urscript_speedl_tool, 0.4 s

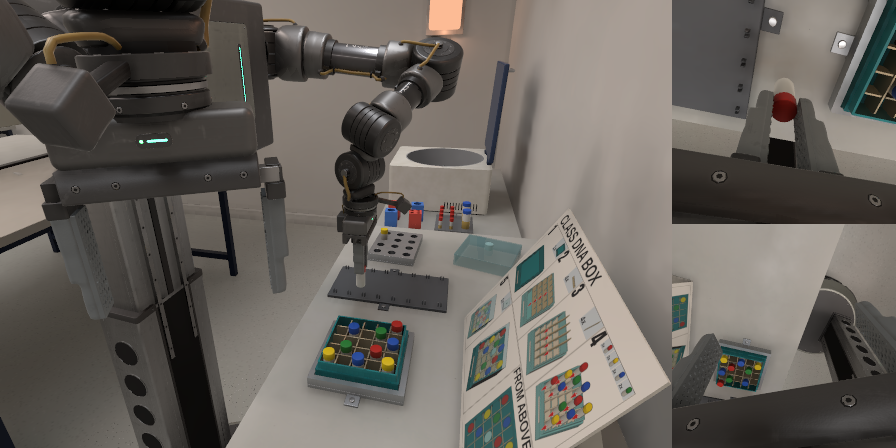R -107 150 248, 0 100 0, -98 0 -22, 110. L 41 413 745, 0 100 0, -27 1 -96, 19. Base. Camera 1391, -1 39 92, 100 3 0

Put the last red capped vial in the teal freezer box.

speedl(in_tool([0.000, 0.000, 0.000, 0.00, 0.00, 0.00]), a=5) # right
rq_move(0) # right
speedl(in_tool([-0.022, 0.210, 0.001, 0.00, 0.00, 0.00]), a=5) # left
rq_move(225) # left
set_base([0.000, 0.000, 0.000])
